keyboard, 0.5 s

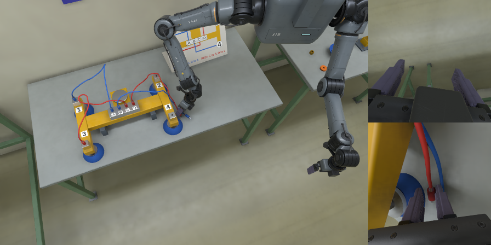R -12 1302 695, -42 89 -16, 49 37 79, 25. L 672 1156 297, 0 100 0, -100 0 -1, 94. Base. Camera 1335, 1 90 43, 100 -1 0

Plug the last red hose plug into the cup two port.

R> x25
